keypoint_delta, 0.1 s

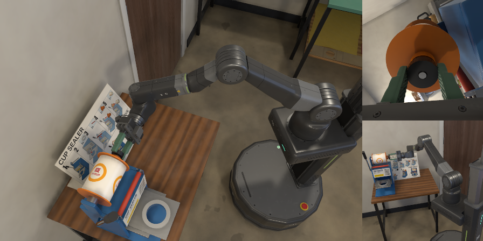R -214 950 468, -35 0 -94, 33 94 -12, 41. Base. Camera 1296, 1 84 54, 100 -1 0

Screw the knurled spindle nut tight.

R501501499504543499494458503 B500500500
